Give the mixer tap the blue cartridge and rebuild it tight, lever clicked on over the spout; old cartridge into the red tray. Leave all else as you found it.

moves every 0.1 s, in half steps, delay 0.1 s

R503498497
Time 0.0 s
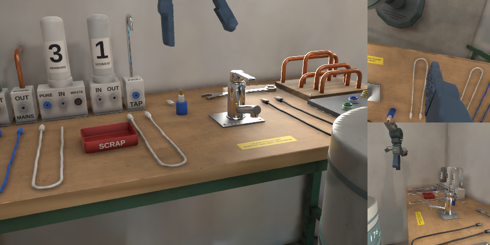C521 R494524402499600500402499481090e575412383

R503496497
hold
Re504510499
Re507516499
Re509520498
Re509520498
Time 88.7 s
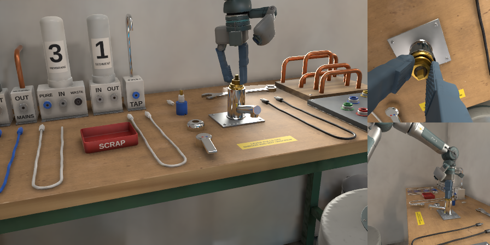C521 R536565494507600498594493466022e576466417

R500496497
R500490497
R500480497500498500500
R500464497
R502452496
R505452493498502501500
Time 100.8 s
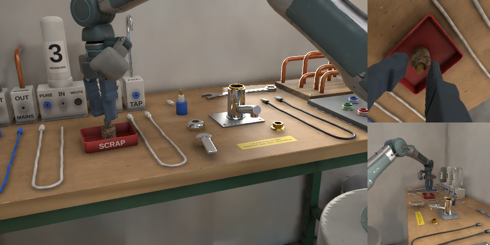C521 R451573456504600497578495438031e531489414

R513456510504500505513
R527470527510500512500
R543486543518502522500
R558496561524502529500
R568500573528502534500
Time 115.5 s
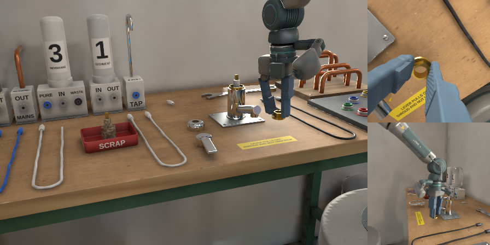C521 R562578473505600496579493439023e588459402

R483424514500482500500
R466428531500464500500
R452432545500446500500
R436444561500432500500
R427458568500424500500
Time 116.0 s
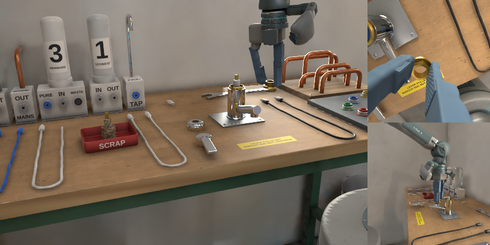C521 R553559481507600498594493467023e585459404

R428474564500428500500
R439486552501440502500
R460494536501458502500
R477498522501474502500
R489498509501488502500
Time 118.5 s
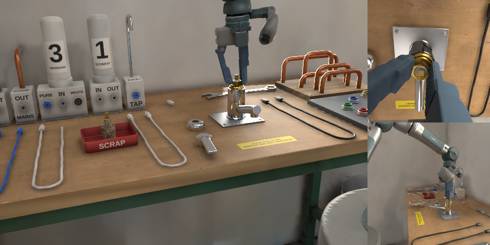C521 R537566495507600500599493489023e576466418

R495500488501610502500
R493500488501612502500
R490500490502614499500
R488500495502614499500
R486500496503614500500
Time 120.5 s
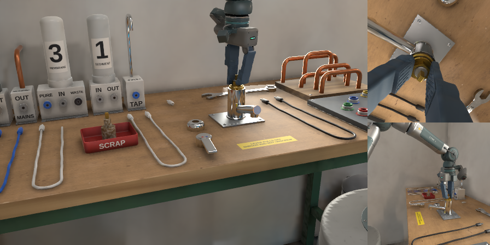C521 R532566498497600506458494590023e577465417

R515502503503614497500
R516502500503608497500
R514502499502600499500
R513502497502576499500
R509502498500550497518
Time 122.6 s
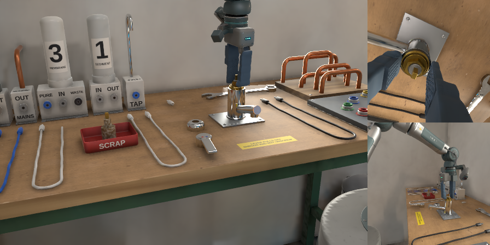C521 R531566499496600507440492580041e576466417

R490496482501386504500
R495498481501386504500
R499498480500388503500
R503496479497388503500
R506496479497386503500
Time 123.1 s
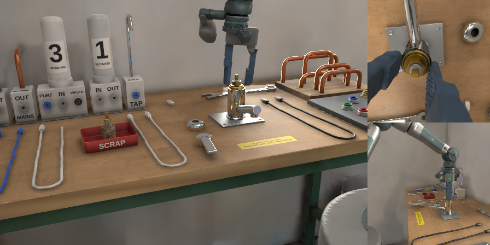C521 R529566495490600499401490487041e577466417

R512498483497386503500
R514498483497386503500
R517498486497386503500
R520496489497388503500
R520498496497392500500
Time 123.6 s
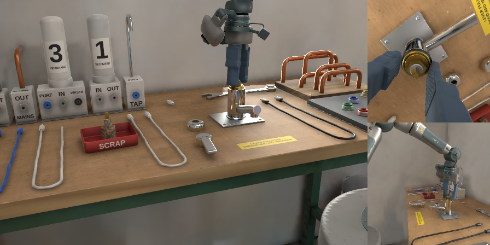C521 R532566491496599489464488407041e576467419

R518498500497398500500
R511500504497422500500
R506500508498452501460
R504500505500478500500
hold
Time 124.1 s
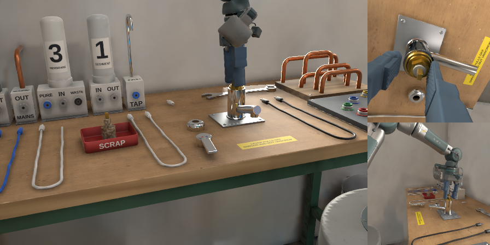C521 R535566492504599487533486406041e574468421

hold
R502498499500500500500
hold
hold
hold
R500498497500514500500
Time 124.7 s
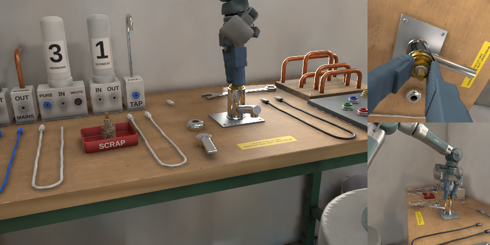C521 R535566492505599487534486407023e574468422

R499498498500532500500
R496498498503560500500
R492498499503584500500
R490498500502598499500
R490498503502604499500
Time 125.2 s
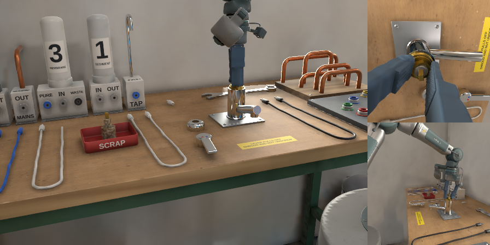C521 R533566492498599487484486402023e576468421

R491498505502606499500
R492498506502606499500
R494498508502608499500
R495498509502608499500
R498498510502606499500
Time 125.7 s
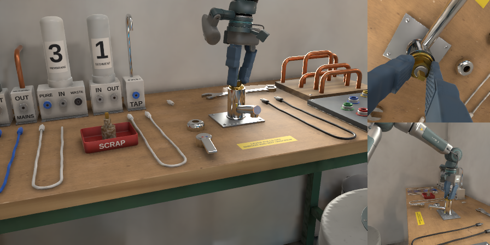C521 R531566494487599495409486461023e578465418

R500498510500606497500
R503498510500608497500
R505500509502608496500
R506500508500608497500
R508500506502608499500
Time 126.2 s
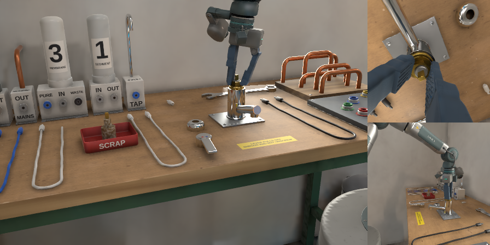C521 R531566497489599508418486556023e579464414

R509500505502608499500
R511500504500606497500
R513498503500606497500
R513498500502608499500
R512498498502604499500
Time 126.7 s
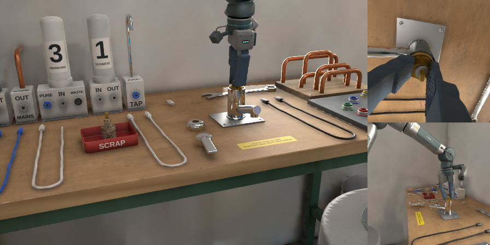C521 R534566498500599514503486599023e577464414

R510498497502594499500
R507498496502570499500
R506498498502546499518
R503498500502522499500
hold
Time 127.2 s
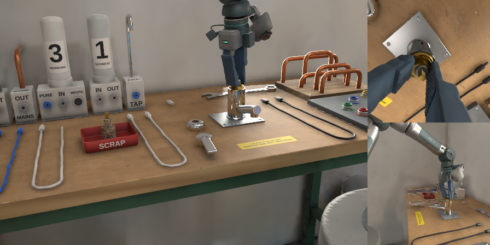C521 R536566497508599510563487576023e576465415

hold
hold
hold
R506496501500498500500
R507496505500492500500
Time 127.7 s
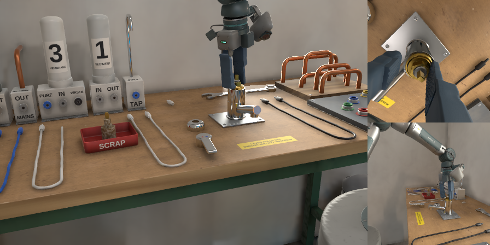C521 R536566498509599511563486576041e576465415

R504496507500472500500
R498496507500446500500
R491496505498418501500
R485496504498396501500
R483498498500388500500
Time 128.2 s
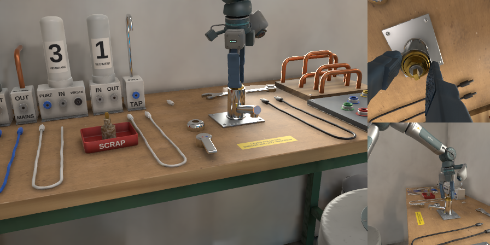C521 R534566500502599513510487599041e577465415

R483498496500386500500
R482498491498386501500
R484498490498386501500
R487498485500386503500
R492496481500386503500
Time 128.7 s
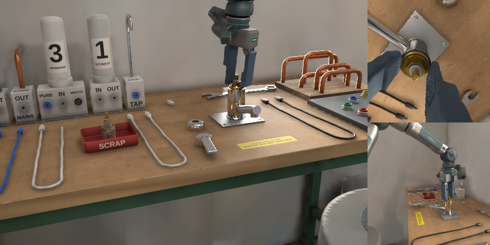C521 R529566498490599508419487557041e578464415

R496496480498386501500
R499498480498386501500
R503498479498386501500
R506496479498386501500
R510496481498386501500
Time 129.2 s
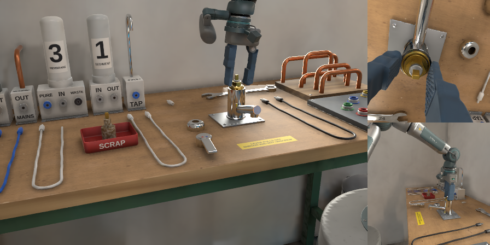C521 R529566493488599495411487456041e577466418

R514498483498386501500
R518498488498388501500
R518498490500388500500
R519498495499390498500
R518498500499398498500
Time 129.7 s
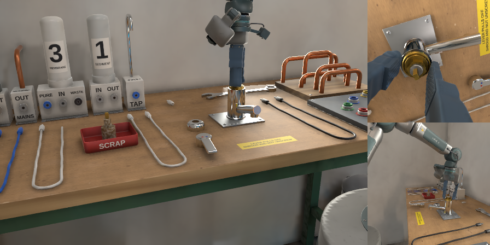C521 R533566490500599487494487401041e576467420

R514500507498424501500
R506500508498452501460
R504500505500476500500
hold
hold
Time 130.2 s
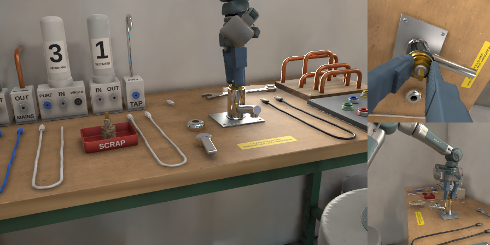C521 R535566492505599487534487407023e574468421

hold
hold
R502498499502516499500
R499498498502534499500
R496498498502560499500
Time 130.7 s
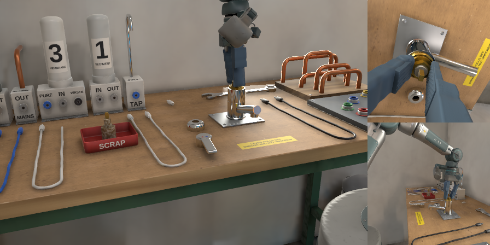C521 R534566492503599487523486404023e574468422

R492498499502582499500
R490498500502598499500
R491498502502604499500
R491498505502606499500
R492498506503606497500
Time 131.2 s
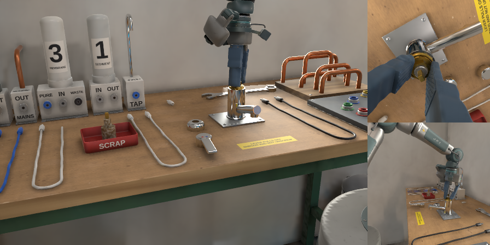C521 R532566493492599489439486422023e577467420

R494498508503608497500
R496498508502608499500
R498498510502608499500
R500498510502606499500
R502498509502606499500
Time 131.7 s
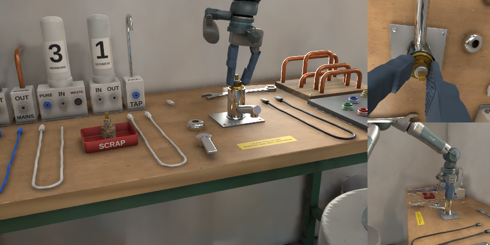C521 R531566496486599501401486509023e579465416

R505500509502608499500
R506500508502608499500
R508500506500608497500
R509500505500608497500
R511500504500608497500
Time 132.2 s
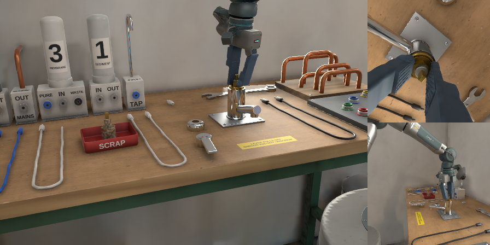C521 R532566498494599512455486588023e578464413

R511498501500608497500
R513498500502606499500
R512498498502602499500
R510498497502594499500
R507498496502572499500
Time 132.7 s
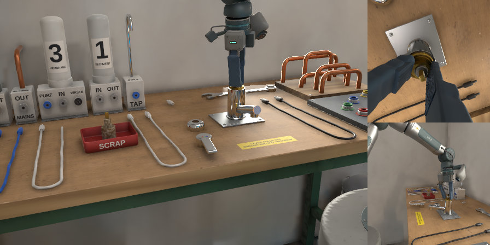C521 R535566498506599512546487588023e576465415

R506498498502546499518
R503498500502522499500
hold
hold
hold
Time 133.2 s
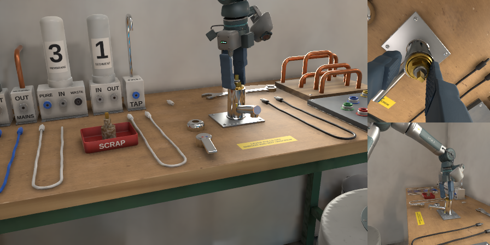C521 R536566498509599511564486576041e576465415

hold
R506496501500498500500
R507496505500494500500
R504496507500474500500
R498496507500450500500
R491496505500422500500
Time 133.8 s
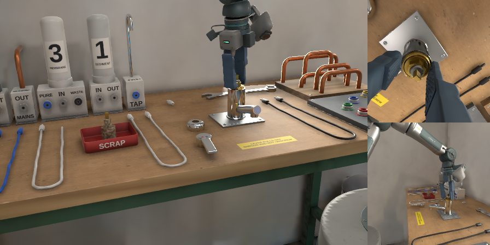C521 R536566499507599512548486587041e576465415

R487496503500402500500
R484498500498394501500
R485498497498392501500
R485498494498390501500
R484496490498390501500
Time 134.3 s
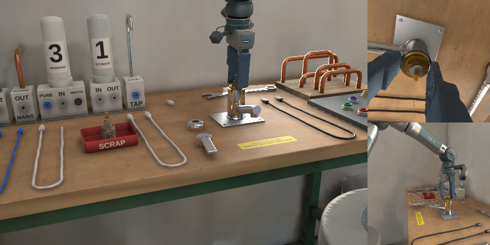C521 R531566500495599512455487588041e578464415

R486496486500390503500
R489498483500390503500
R495498481498390501500
R498498481498390501500
R502498480498390501500
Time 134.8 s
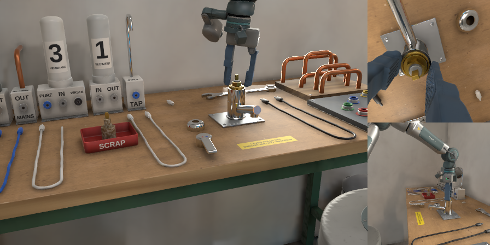C521 R529566496487599501401487508041e578465417

R505496481498390501500
R508496481498390501500
R512498483498390501500
R516498484498390501500
R517496489498392501500
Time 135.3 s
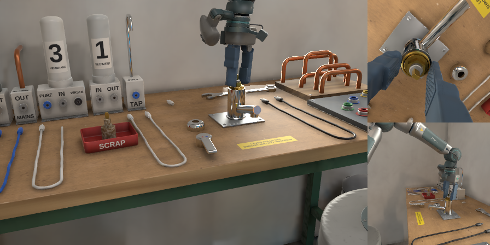C521 R531566491493599489443487419041e576466419

R518496490498392501500
R521498493500390500500
R520498499500390500500
R521498503498392501500
R519498508497392500500
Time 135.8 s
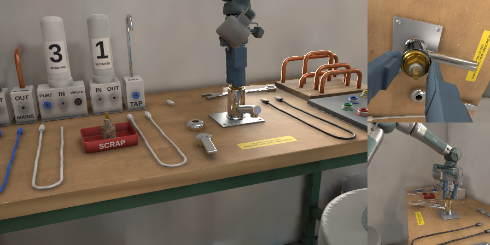C521 R535566491505599488539487409041e575467420

R518498509499392498500
R512498511500394500500
R507498512500404500500
R502500512500428500500
R496500508500454500460
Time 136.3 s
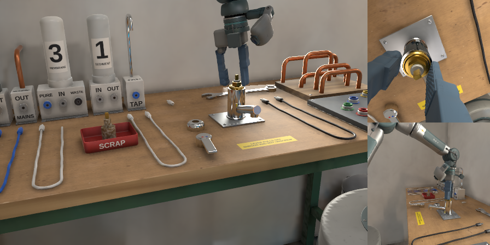C521 R538566494513599496595486473041e574467419

R497498503500478500500
R500498500
R502498499
hold
hold
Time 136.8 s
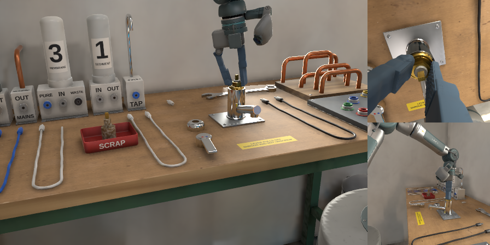C521 R537566495514599498598486483023e573467419

R503498497501516502500
R501498494503536500500
R498498491502566499500
R497498490500592500500
R494498489501608502500
